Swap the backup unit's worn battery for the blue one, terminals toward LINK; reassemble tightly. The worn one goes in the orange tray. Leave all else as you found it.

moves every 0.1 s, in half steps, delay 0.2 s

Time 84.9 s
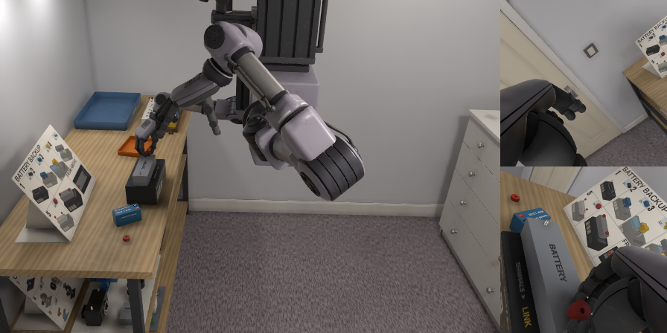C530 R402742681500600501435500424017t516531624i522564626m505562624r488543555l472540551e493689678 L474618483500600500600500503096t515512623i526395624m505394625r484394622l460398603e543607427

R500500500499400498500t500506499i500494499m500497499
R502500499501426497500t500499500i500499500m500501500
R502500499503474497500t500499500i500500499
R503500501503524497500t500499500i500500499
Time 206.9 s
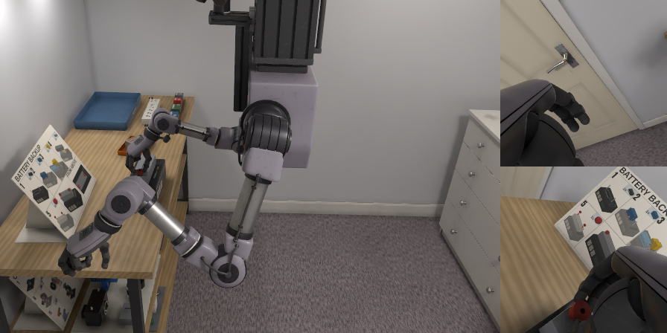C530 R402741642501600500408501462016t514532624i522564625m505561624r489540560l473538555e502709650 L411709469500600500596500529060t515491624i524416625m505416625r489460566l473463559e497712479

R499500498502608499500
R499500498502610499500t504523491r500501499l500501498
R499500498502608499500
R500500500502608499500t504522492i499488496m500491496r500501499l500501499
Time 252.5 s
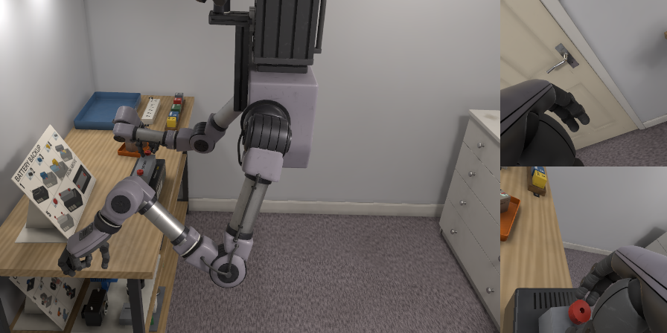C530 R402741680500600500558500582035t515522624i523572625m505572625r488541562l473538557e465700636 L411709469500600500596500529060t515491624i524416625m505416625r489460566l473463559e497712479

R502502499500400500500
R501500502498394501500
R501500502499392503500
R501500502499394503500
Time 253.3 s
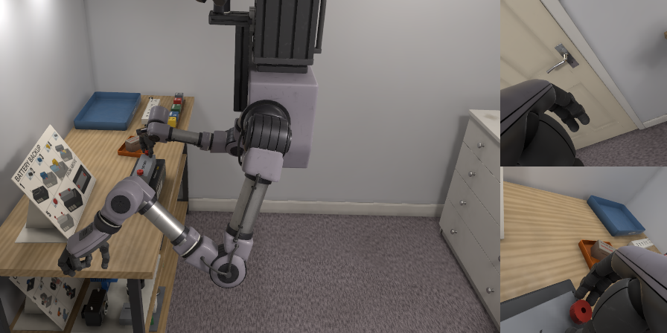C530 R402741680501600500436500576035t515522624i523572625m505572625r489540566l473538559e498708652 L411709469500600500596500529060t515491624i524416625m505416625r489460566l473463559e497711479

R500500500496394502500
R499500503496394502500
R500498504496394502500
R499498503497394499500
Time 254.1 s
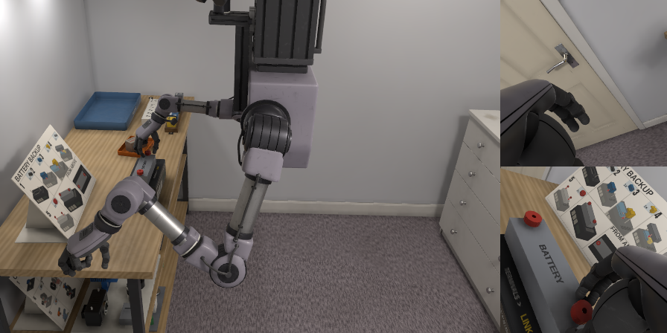C530 R402742681501600502422502438035t515522624i523572625m505572625r489540566l473538559e498688679 L411709469500600500596500529060t515491624i524416625m505416625r489460566l473463559e497712479

R499498498497398497500t500508500i500496500m500492500
R498496496498416496500t500503500i500495500m500496500
R500496496498452496500t500503500i500495500m500496500
R501498497501500497500t500503500m500497500
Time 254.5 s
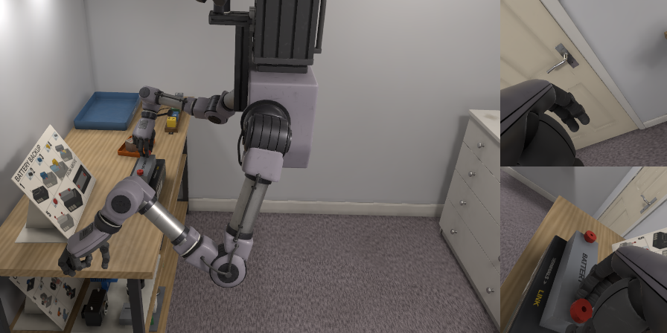C530 R402742681499600501487500401026t515527624i522567625m505567625r489540566l473538559e472685669 L411709469500600500596500529060t515491624i524416625m505416625r489460566l473463559e497712480

R503500501501548497500t500501500i500499500m500499500
R503502501501582497500t501511497i500495498m500497498r500500498l500500499
R503500501500602500500t502520493i499490496m500492496r500500497l500500497
R502500499498608501500t502524490i499487495m500489495r500500497
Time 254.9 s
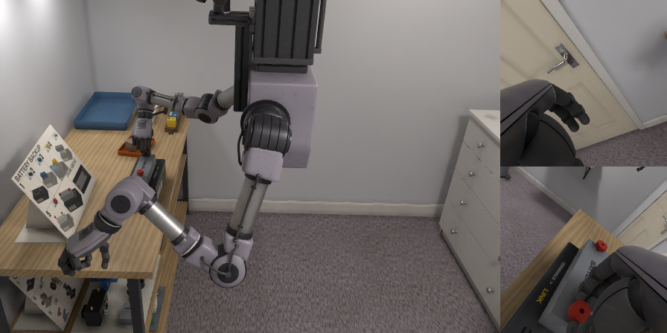C530 R402741681499600501500501400021t515528624i522564626m505563625r489540566l473538559e470684667 L411709469500600500596500529060t515491624i524416625m505416625r489460566l473463559e497712479

R502498499498610501500r500500497l500500498
R499498498499608503500t503523492i499486496m500488496r500500497l500500498
R499498498499608503500r500500497l500500498
R499498498499610503500r500501497l500500498
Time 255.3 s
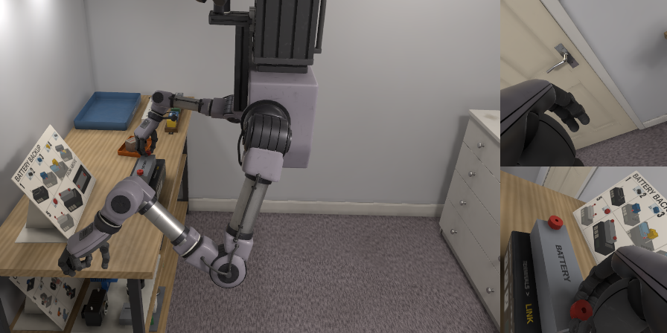C530 R402741681502600501427502432016t514533623i522564625m505563624r489540562l473538556e495688678 L411709469500600500596500529060t515491624i524416625m505416625r489460566l473463559e497711479

R499500498499608503500t504522491m500488495r500501497l500501498
R499500498501610502500t504520492i499487496m500489495l500501498
R499498498501610502500t504519493i499489496m500490496r500501498l500501498
R499500498501610502500t503518494l500501498
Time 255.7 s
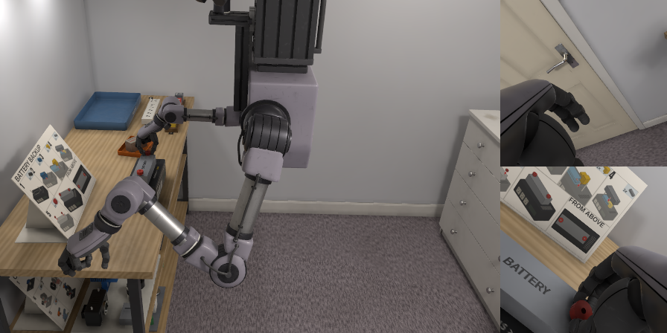C530 R402741681501600500400501501016t514532623i522563625m505563625r488541558l473538554e507694674 L411709469500600500596500529060t515491624i524416625m505416625r489460566l473463559e497712479

R500500500503610501500t503517494r500501499
R500498500502610499500t503518494r500501499l500501499
R499498498501610497500i499488496
R499500498501610497500t502520493i499487496
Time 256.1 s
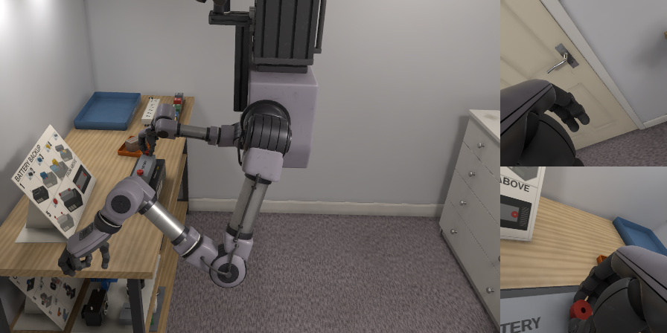C530 R402741681499600499429500571016t515532623i522564625m505562625r488542556l472540551e501707655 L411709469500600500596500529060t515491624i524416625m505416625r489460566l473463559e497712479

R499500498501610497500
R499498498501608497500
R499498498501604497500t501512496i499492498m500494498
R500498500501584497500t500502500i500499500m500499500
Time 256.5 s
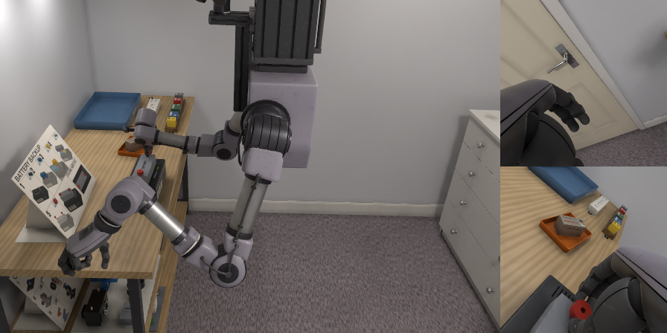C530 R402741680499600499499501600016t516532624i522564625m505562625r488543556l472540551e482708639 L411709469500600500596500529060t515491624i524416625m505416625r489460566l473463559e497712480

R502498499501550497500t500499500i500501500m500501500
R502498499500498500500
R501500497500454500500t500500499i500501499m500501499
R502502499500420500500t500499500
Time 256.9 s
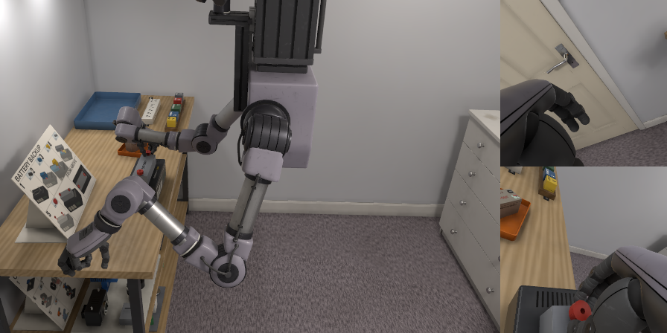C530 R402741681500600500554500584019t515530624i522565626m505563625r488543556l472540551e466700636 L411709469500600500596500529060t515491624i524416625m505416625r489460566l473463559e497712479

R500500500500400500500t500496500i500503500m500504500
R501500502500394500500t500492500i501507500m500507500r500498504l500499503
R501500502500392500500t500494500i500505500r500497506l501498505
R501500502501392502500i500502500r500497507l501498506
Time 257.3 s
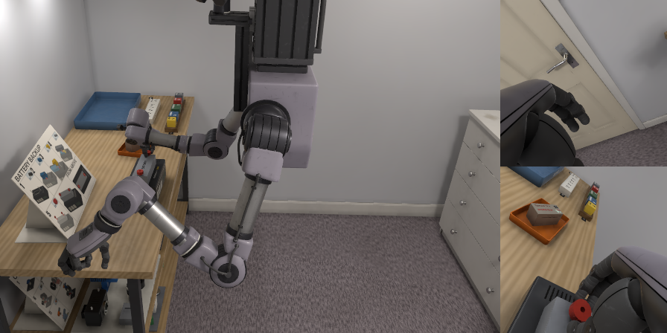C530 R402741680500600500507500600023t515529624i522567625m505565625r488543556l472540551e479707638 L411709469500600500596500529060t515491624i524416625m505416625r489460566l473463559e497711479

R502500499499392503500t500499501m500501501r500499506l500499505
R502500499498394501500
R501498502498390501500r500501503l500500502
R499498503498390501500
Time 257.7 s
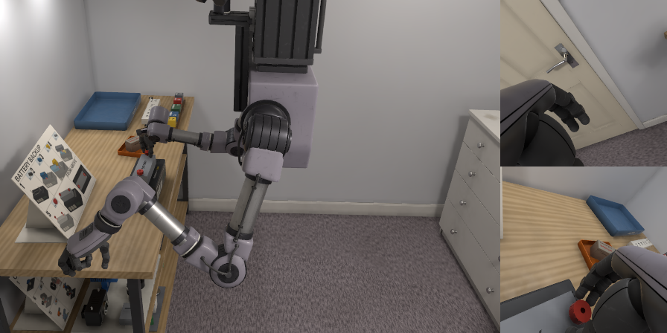C530 R402741680501600501436500577034t515522624i523572625m505572625r489539563l473538557e498708651 L411709469500600500596500529060t515491624i524416625m505416625r489460566l473463559e497711479

R500498500496392502500
R501500502496394500500
R500498504496392500500
R497498503498394501500
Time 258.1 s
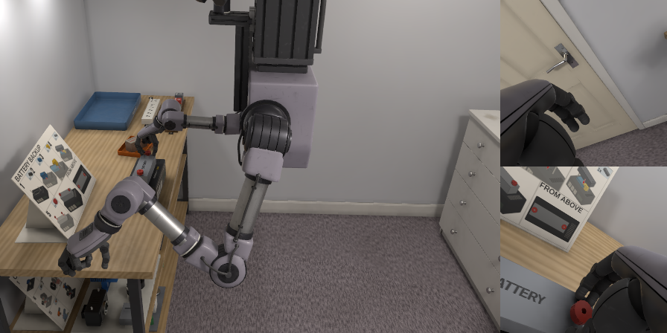C530 R402742680501600501400501509034t515522625i523571625m505572626r489540566l473538559e507696672 L411709469500600500596500529060t515491624i524416625m505416625r489460566l473463559e497711479

R499498503498394501500
R498498501497392499500
R498498501497390499500t500504500i500498500m500497500
R497498499497390499500t500506500i499495500m500494500
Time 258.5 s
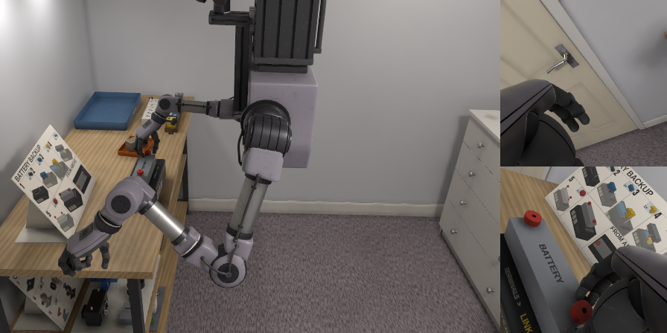C530 R402742681500600502422502437034t515522625i523571625m505571626r489540566l473538559e498688679 L411709469500600500596500529060t515491624i524416625m505416625r489460566l473463559e497712479

R499498498497398497500i499494501
R498496496498418496500t500505500i500496500m500494500
R500496496498442496500t500505500i500495500m500495500
R500498496500470496500t500506499i500496499m500497499r500500499
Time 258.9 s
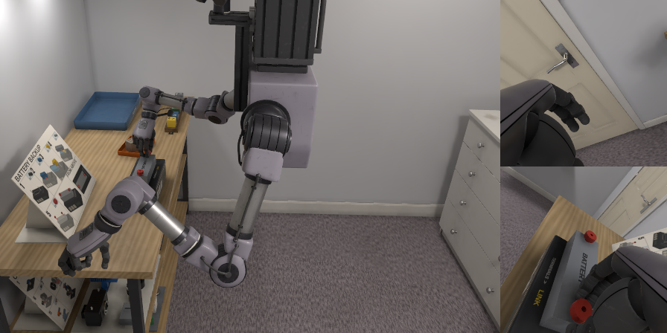C530 R402742681498600501487500401025t515527625i522567625m505566626r489540566l473538559e473685669 L411709469500600500596500529060t515491624i524416625m505416625r489460566l473463559e497712480

R501498497501490497500t501515495i499492498m500494497r500500497l500500498
Rt502523491i499489496m500491495
Rt502520493i499490497m500493497r500500497l500500497
R499498498499510498500t502521493i499489497m500492497r500500497
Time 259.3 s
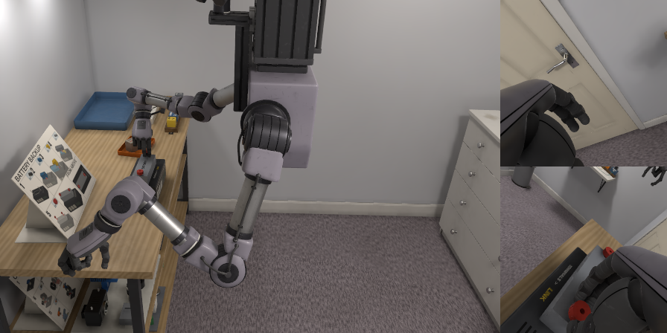C530 R402741681499600500514500401018t516530625i522564625m505562625r489540565l473538559e462681663 L411709469500600500596500529060t515491624i524416625m505416625r489460566l473463559e497712479

R500498500499530498500t502522492i499488497m500491497l500500498
R500500500500556500500t502521493i499489497m500492497r500500497l500500498
R500500500500584500500t503518494i499490497m500493497l500500498
R503500501500600500500t503515495i499492497m500495498r500501497l500501498
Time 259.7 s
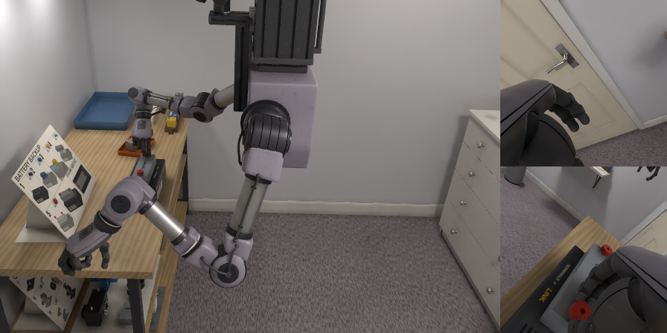C530 R402741681500600500505500400016t515531624i522563626m505561625r489540561l473538556e465682665 L411709469500600500596500529060t515491624i524416625m505416625r489460566l473463559e497712479

R502500499500608500500t503513497i499493498m500496499r500501497l500501498
R502500499499610503500t502511497m500496499l500501498
R502500499499610503500t502512497r500501498l500501498
R501500497499608503500t502511497i499493498
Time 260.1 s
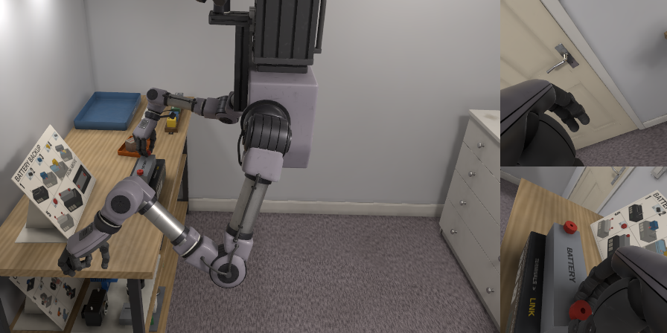C530 R402742681501600501443502418017t515531624i522564625m505562625r488541558l473539553e489688676 L411709469500600500596500529060t515491624i524416625m505416625r489460566l473463559e497711479

R501500497499610503500t503509497i499494498m500497498r500502499l500501499
R501500497499610503500t503508498m500497499r500501500
R501500497501608502500
R499500498501608502500t503511497i499492498m500495498
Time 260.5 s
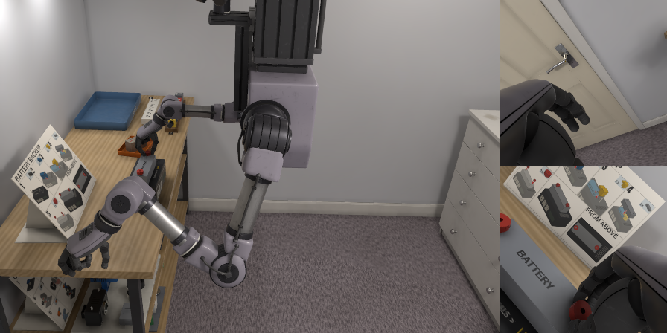C530 R402741681501600500402501483017t514531624i522564626m505562625r488542556l472540551e506691677 L411709469500600500596500529060t515491624i524416625m505416625r489460566l473463559e497712479

R499500498503608501500t503515495i499490497m500493497
R499500498502610499500
R499500498502610499500m500494498
R499498498502612499500
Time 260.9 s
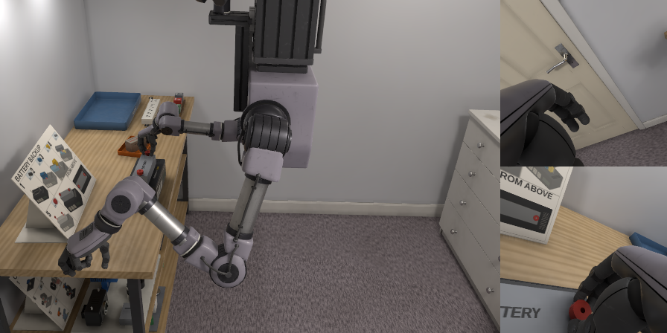C530 R402741681500600499417500555017t515531624i522564626m505562625r488543556l472540551e504704660 L411709469500600500596500529060t515491624i524416625m505416625r489460566l473463559e497712479

R499498498502610499500t502516495i499490497m500494498
R497500499501610497500
R497498499501608497500
R499498498501600497500t502510498i499494499m500496499
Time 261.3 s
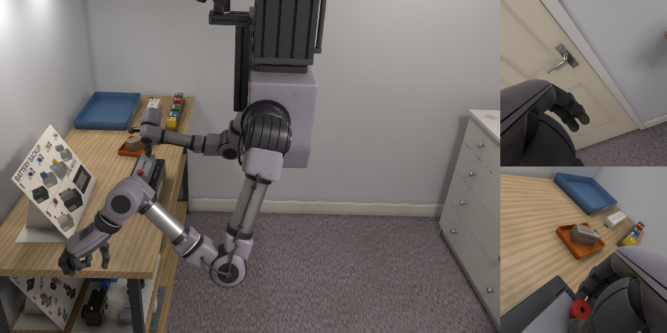C530 R402742681499600499480501598017t515532624i522564625m505561625r488543556l472540551e487709642 L411709469500600500596500529060t515491624i524416625m505416625r489460566l473463559e497712480

R499498498501584497500t501502500i500499500m500499500
R500498500501550497500t501500500i500501500m500501500
R499500498502502499500t500500499
R500500500500454500500t500500499i500501499m500501499
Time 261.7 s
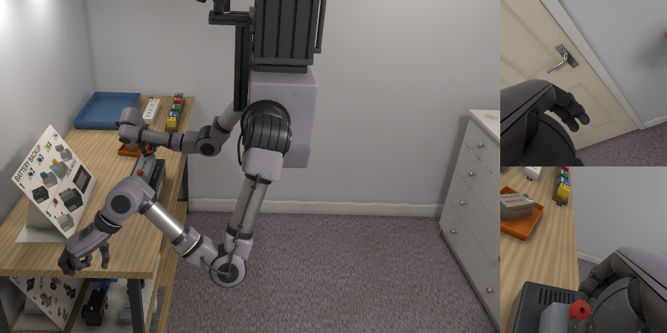C530 R402741680499600500548501588018t515531625i522565626m505562625r488543556l472540551e469702636 L411709469500600500596500529060t515491624i524416625m505416625r489460566l473463559e497712480

R502500499500418500500t500499500i500501500
R501500502500398500500t500495500i500504500m500504500
R500500500500396500500t500491500i501506500m500509500r500498504l500499503
R500500500500394500500t500494500i500504500r500497506l501498505
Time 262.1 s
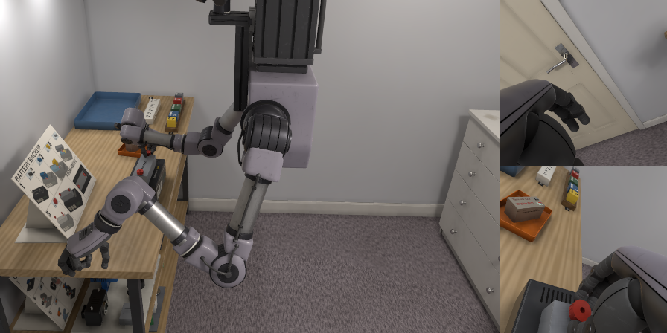C530 R402741680500600500525500597021t515530624i522567625m505564625r488543556l472540551e475705637 L411709469500600500596500529060t515491624i524416625m505416625r489460566l473463559e497712479

R503500501500392500500m500504500r500497507l501498506
R503500501498392501500r500499506l500499505
R501498502496394502500
R501500502496394502500l500500502
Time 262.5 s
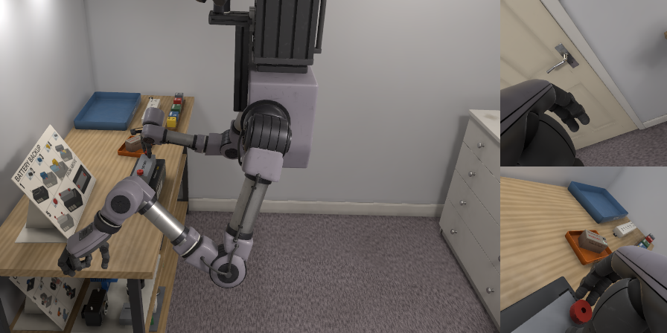C530 R402742680501600501451500587035t515522624i523572626m505572625r489540562l473538556e494709647 L411709469500600500596500529060t515491624i524416625m505416625r489460566l473463559e497711479

R501500502498392501500r500500501
R500498500498394501500
R501498502496394502500
R500500504496392500500
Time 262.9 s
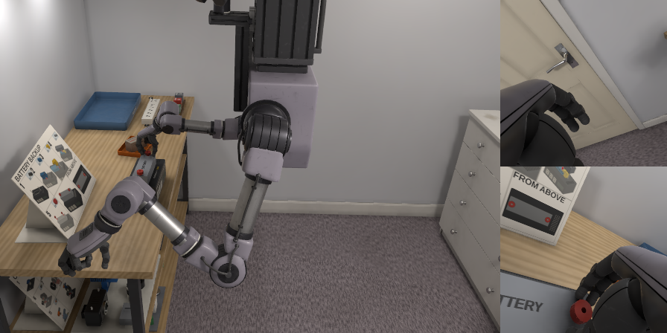C530 R402742680501600501404501528035t515522624i523572626m505572625r489540565l473538559e507700667 L411709469500600500596500529060t515491624i524416625m505416625r489460566l473463559e497711479

R498500505497392499500
R499500503497394499500
R501500502497394499500
R500500500497392499500t500502500i500496499m500498500
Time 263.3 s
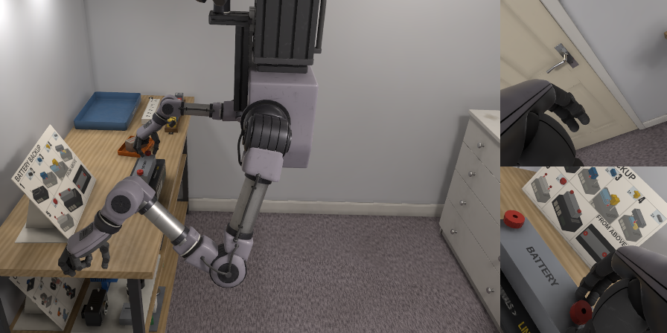C530 R402742681501600502412501452035t515522624i523572626m505572625r489540566l473538559e502689679 L411709469500600500596500529060t515491624i524416625m505416625r489460566l473463559e497712479

R499500498497392497500t500506500i499494499m500494500
R499498498498398496500t500504500i500495500m500491500
R498496496498416496500t500504500m500496500
R500496496498450496500t500503500i500497500m500496500
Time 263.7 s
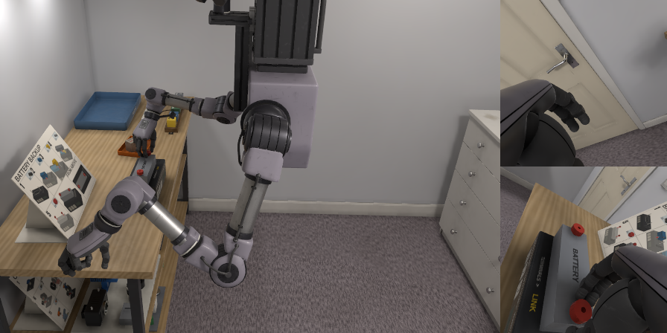C530 R402742681499600501469501405030t515525624i522568625m505569625r489540566l473538559e480687672 L411709469500600500596500529060t515491624i524416625m505416625r489460566l473463559e497712480

R503498497500500496500t500503500i500496500
R503502501501546497500t500499500i500498500m500500501
R503502503501582497500t501508498i500497499m500498499r500500499
R503500501499600498500t502519494i499492497m500492496r500500497l500500497
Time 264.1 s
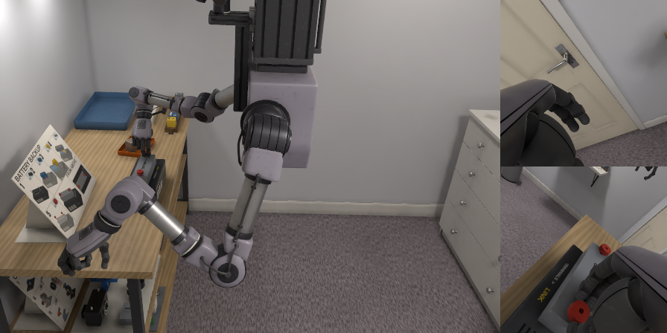C530 R402741681499600500504500400021t515528624i522564625m505563625r489540566l473538559e466683665 L411708469500600500596500529060t515491624i524416625m505416625r489460566l473463559e497712479

R502500499498608501500t503527490i499487496m500487494
R502500499499612503500t503524491i499487496r500500497
R501498497499610503500t503524491i499486496m500487495r500500497l500500498
R501498497499610503500l500500498
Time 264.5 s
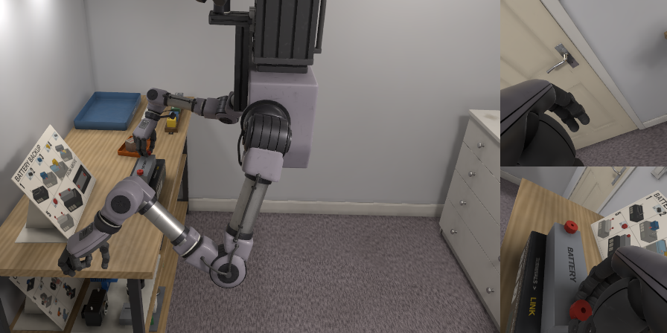C530 R402742681501600501443502418017t515532623i522564625m505563625r489540563l473538557e489688676 L411709469500600500596500529060t515491624i524416625m505416625r489460566l473463559e497711479

R499498498499610503500r500500497l500500498
R499498498499608503500t504522492i499487496l500501498
R499500498499610503500t504520493i499489496m500489495r500501497l500501498
R499500498501612502500t504517494i499490497m500491496l500501498
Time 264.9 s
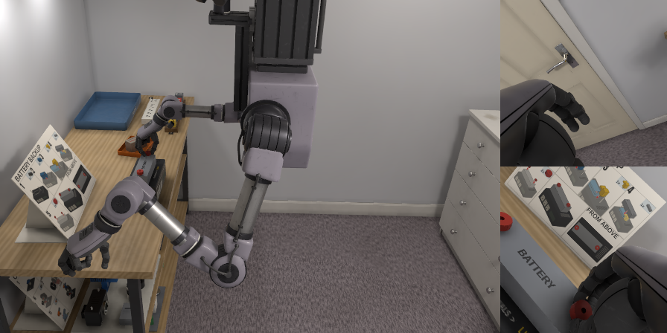C530 R402742681501600501402501482016t514532623i522563625m505563625r489540560l473538555e506691677 L411709469500600500596500529060t515491624i524416625m505416625r489460566l473463559e497712479

R499498498501610502500t503515495i499491497l500501498
R499500498500610500500r500501499
R499500498500612500500t502514495l500501499
R497498499502612499500t502515495i499490497r500501499
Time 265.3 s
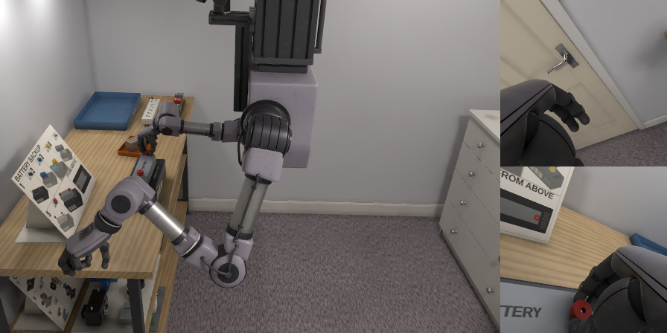C530 R402742681500600500417500555017t515532624i522564625m505563625r488541557l472539552e504705660 L411709469500600500596500529060t515491624i524416625m505416625r489460566l473463559e497712479

R499498498501608497500t503518494i499489497m500490496r500502499
R499498498501610497500t503521492i499487496m500489495
R500498500501610497500t503522492m500488495
R500498500501604497500t501513496i499492497m500493497
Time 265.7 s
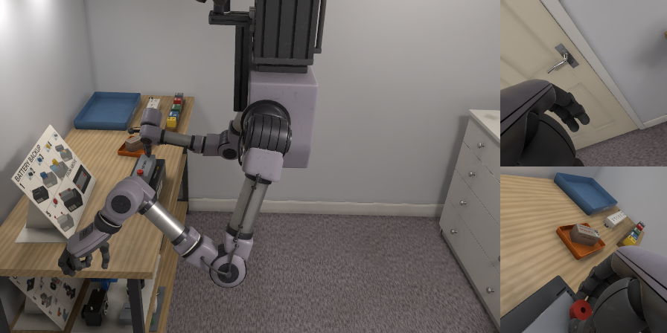C530 R402742680499600499480501598017t515532623i522564625m505563625r488542556l472540551e487709642 L411709469500600500596500529060t515491624i524416625m505416625r489460566l473463559e497712480

R499498498501584497500t500502500i500499500m500499500r500499500
R501498497501558497500t500499500i500501500m500501500
R502498499502528499500i500501500m500501500
Ri500501500
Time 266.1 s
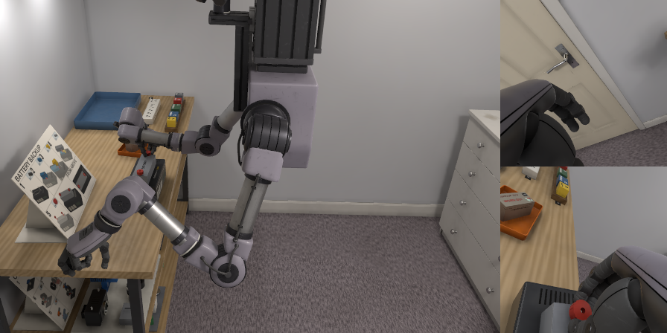C530 R402742681500600500549501587018t515531624i522564625m505563625r488543556l472540551e468702636 L411709469500600500596500529060t515491624i524416625m505416625r489460566l473463559e497712480

Rt500500499i500501500m500501500
Rt500497500i500504500m500504500
Rt500493500i501507500m500507500r500499504l500499503
Rt500493501i500505500r500499505l500499504
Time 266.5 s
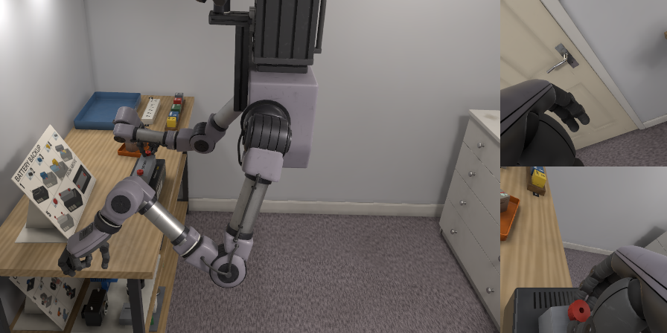C530 R402741680500600500559500581021t515529624i522566626m505564625r488542556l472540551e465700636 L411709469500600500596500529060t515491624i524416625m505416625r489460566l473463559e497712479

Rt500496501i500502500r500500506l500499504
R500500500500492500500r500499506l500499504
R500500500500470500500l500499504
R500502500500444500500r500499503
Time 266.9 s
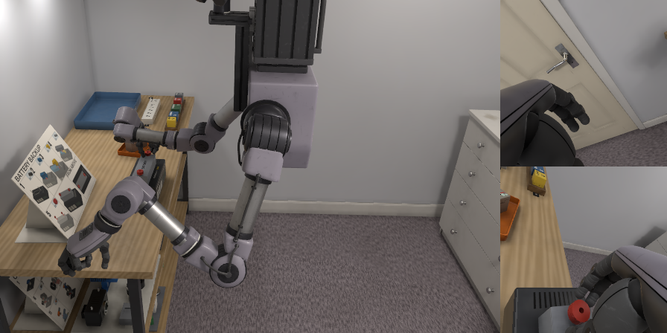C530 R402741680500600500559500581034t515522624i523572626m505571625r488542561l473539555e465700636 L411709469500600500596500529060t515491624i524416625m505416625r489460566l473463559e497712479

R500502500500418500500l500499502
R500500500500402500500
R503500501500396500500r500500501
R503500501500394500500
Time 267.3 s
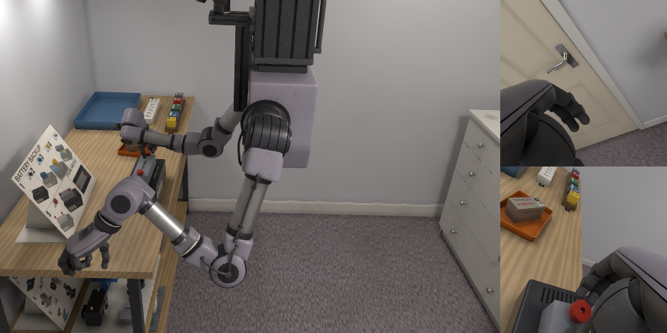C530 R402742680500600500525500597034t515522625i523572626m505571625r489540565l473538559e474705637 L411709469500600500596500529060t515491624i524416625m505416625r489460566l473463559e497712479

R503500501498392501500
R500500500498392501500
R501500502498392501500
R500500500498394501500
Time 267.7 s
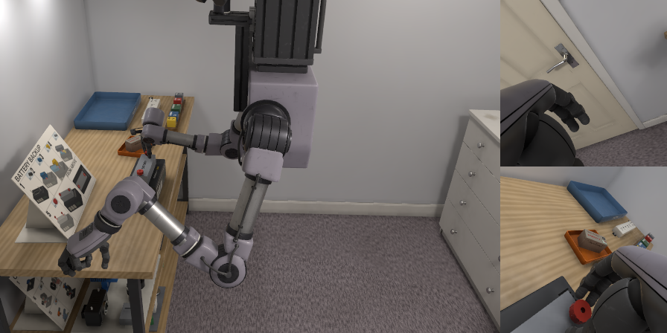C530 R402742680501600500451500587034t515523625i523572626m505571625r489540566l473537559e494709647 L411709469500600500596500529060t515491624i524416625m505416625r489460566l473463559e497711479

R501500502496392502500i500499500
R500500500496392502500
R501500502496392502500
R501500502496394500500
